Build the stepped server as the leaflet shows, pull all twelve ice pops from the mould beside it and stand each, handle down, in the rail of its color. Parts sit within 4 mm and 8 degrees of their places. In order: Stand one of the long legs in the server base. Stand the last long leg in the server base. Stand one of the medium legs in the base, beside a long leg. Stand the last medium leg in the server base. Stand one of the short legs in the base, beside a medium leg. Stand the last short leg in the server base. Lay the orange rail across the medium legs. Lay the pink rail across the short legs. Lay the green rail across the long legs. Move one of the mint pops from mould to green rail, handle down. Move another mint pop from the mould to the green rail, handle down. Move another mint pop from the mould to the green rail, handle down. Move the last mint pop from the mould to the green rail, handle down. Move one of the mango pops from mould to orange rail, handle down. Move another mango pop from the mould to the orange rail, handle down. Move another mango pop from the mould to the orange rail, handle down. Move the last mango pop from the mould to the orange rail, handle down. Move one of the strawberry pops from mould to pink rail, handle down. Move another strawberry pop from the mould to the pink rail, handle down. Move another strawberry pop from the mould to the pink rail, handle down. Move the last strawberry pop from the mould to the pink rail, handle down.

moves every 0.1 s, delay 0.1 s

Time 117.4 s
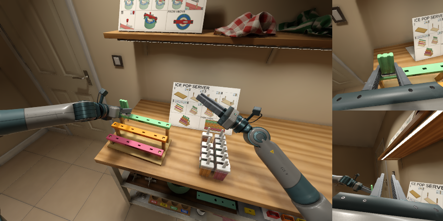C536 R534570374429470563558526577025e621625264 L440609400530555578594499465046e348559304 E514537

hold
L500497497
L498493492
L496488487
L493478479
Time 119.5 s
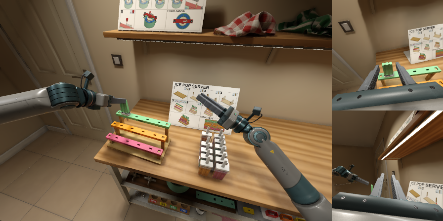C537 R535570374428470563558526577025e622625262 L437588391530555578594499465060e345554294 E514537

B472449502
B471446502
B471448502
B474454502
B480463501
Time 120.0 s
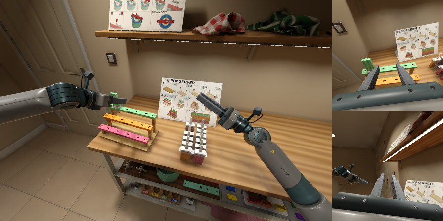C536 R534570374429470563558526578025e620626264 L437586392530555578594500465060e343554297 E514537

B487475500
B494489500
hold
hold
hold
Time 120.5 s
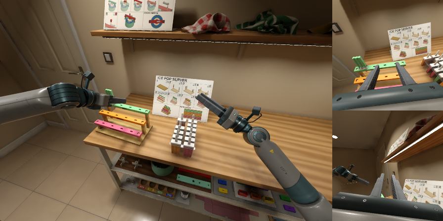C536 R534570375429470563558526577025e619626265 L437586392530555578594500465060e342554297 E514537

hold
hold
hold
hold
hold
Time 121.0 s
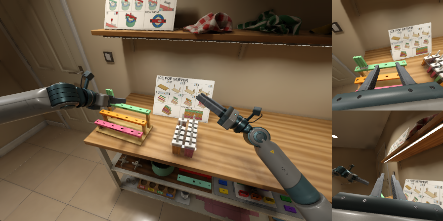C536 R534570374429470563558526578025e620625264 L437586392530555578594499465060e343554296 E514537

hold
hold
L501498498
hold
R499500498500499498500 L504500497499501500460
R497503498499498495500 L511504494496503501460
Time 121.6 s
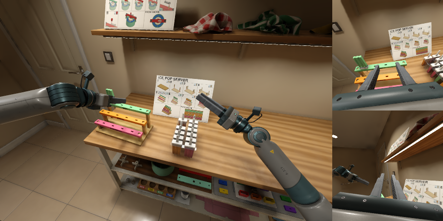C536 R534570374429470563558526578025e621625264 L437587392530555578594499465060e343554296 E514537

R492509497496496489500 L525511488492508503460
R487516496493494481500 L542520479485513505479
R483524494491491473500 L558527471481519506500
R481529494489489467500e521459518 L569530464478523506500e533497551
R481533493488488463500e515438536 L575529459479527505500e536497551
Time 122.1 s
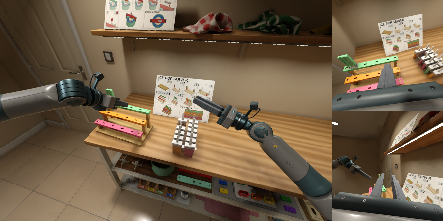C536 R530575373420488559557520580025e630613268 L449593386536567565588498453000e348554305 E514537

R480534493487488462500e508435542 L577525454482529502500e537499548
R482533492487488461500 L576521451487530499500e536503543
R483533491487488461500 L575516449493528497500
R484531490488488461500 L572513449501524496500
R485531490488488461500 L570511449510519496500
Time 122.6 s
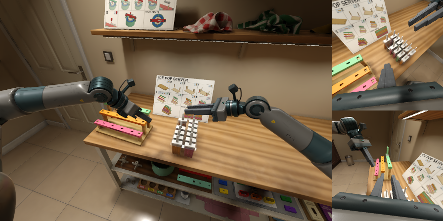C536 R521590371420543542549506587025e632587285 L480604367553580529562486423000e363554324 E514537

R486530490488488461500 L564512453515513496500e540521533
R487529490487488462500 L557513462516509496500e543524531
R490528491488489464500 L545514476512505497500e540523526
R492527492490490469500 L532515490507503498500
R494526494492492476500 L519512499
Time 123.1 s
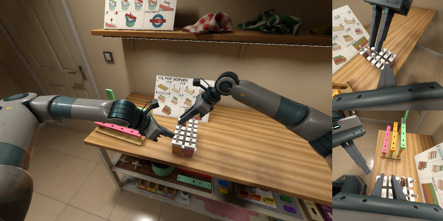C536 R515603367451585518534500594025e614566306 L507610349562572530545498411000e380563337 E514537

R497524495 L509507501
R499519497498498493500 L504502500
hold
hold
hold
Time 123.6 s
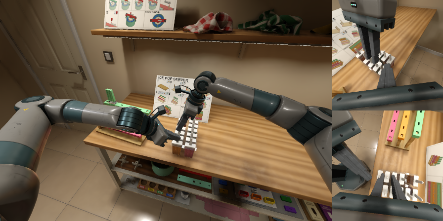C536 R513613366470595508527500596025e603561313 L512613349563571531544500410000e386566340 E514537

hold
hold
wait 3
L500500498
hold
hold
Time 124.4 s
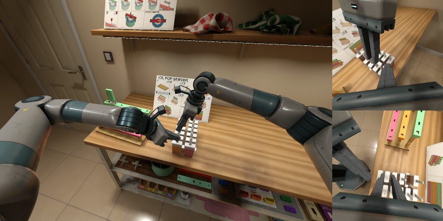C536 R513613366471595508527500596025e603561313 L512613349563571531544500410000e385566340 E514537

hold
R500506499 L506504502
R500514499500501501500 L512511506
R500526499 L523524512
R500532499 L530532515e530522512
R500531499 L530531514501500500500
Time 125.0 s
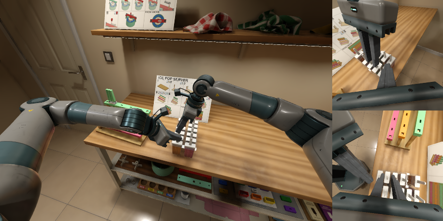C536 R513617366470595508527500596025e603564313 L515617351563571531544500410000e389569341 E514537

R500525499 L523525510
R500514498 L512519504
R500506498501500500474 L504518499
L499518496
L498519496
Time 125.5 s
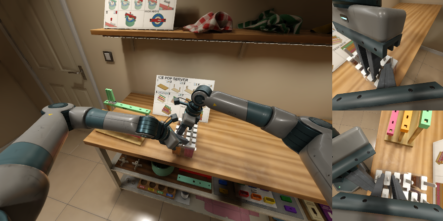C536 R513627366470595508528500596011e603570312 L523628355563571532544500410000e396577343 E514537

L498520496
R500498499
R500495499
R500491499
R500487499
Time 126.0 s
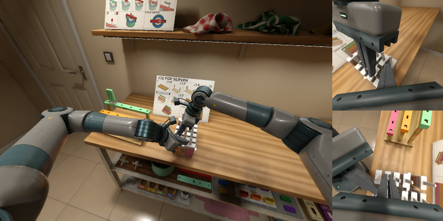C536 R513627367470595509527499596004e603570313 L524628355566567533544501410000e395580343 E514537

R500483499
hold
R501487498
R501498499
hold
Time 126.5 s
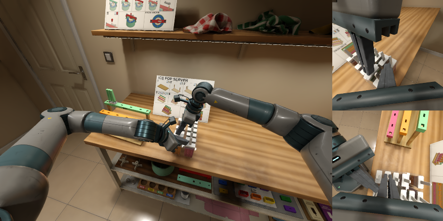C536 R513623367470595510528499596004e603568314 L524628355566567533544501410000e395580343 E514537

hold
R500500499499500500500
R500499499 L498519498
R500493499
R501483499 L498517499
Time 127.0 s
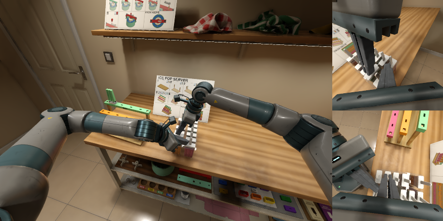C536 R513623367470595509527499596004e603568313 L524628356566567533544501410000e395580343 E514537

R501465499 L499511499e507495504
R500451499499500500500 L499504500
R500444499 L497495498
R500446499 L492484495
R501452499501500501500 L479468488
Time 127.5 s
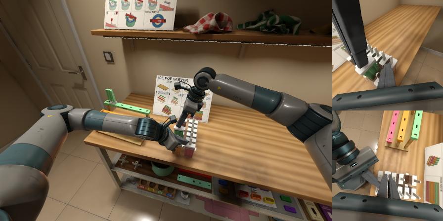C536 R513607366470595508527501596004e602559314 L523628355564570532544500410000e395578343 E514537

R500459499502500503500 L468456482e470467491
R497469502505502509500 L462453480499500500500e463463486
R495477506509504516500 L464457485497499498500e462466482
R493485512514507524500 L472464499490497493500
R492488515518508530500 L481470515484495487540
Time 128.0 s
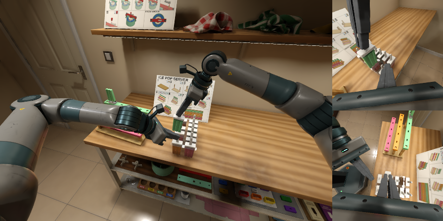C536 R512591368460590516530497595004e605553312 L509610349564570531545498411000e384565339 E514537

R492488516519509533500 L487474531476492480540
R492487515520509534500 L490475541472491476540
R493486514520509534500 L489475545470489473524
R493486513520509534500 L488473546471489472500
R495486513520509534500 L485472544471488472500
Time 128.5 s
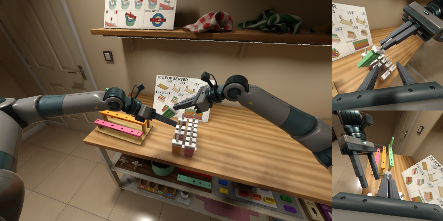C536 R508586375429554545546489588004e620575300 L503599364581556516547452426065e369562328 E514537

R496485513520509534500 L483470542471488471500
R497485513520509534500 L479470538470488471500
R497484512520509534500 L476469535470488470500
R498485511520509533500e464572471 L472469530471488470500
R500487509518508530500e461560476 L470470526472489471500
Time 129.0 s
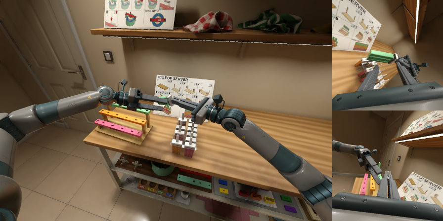C536 R506579381422500563562491578004e618607286 L495587381596525513528411464065e363572321 E514537

R501490506514507524500e467542483 L475474521476490474500
R502494504510505517500e475528491 L484479517480492479500
Re486514496 L499486511487495486500
L510492507
R501498499 L513496503
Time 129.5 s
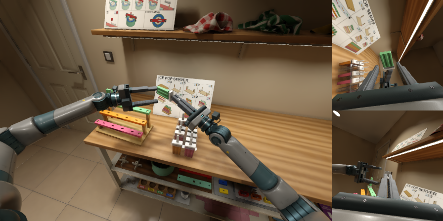C536 R507577384432468566570497571004e606626279 L487578390598499521500400496065e361583315 E514537

hold
hold
hold
hold
hold
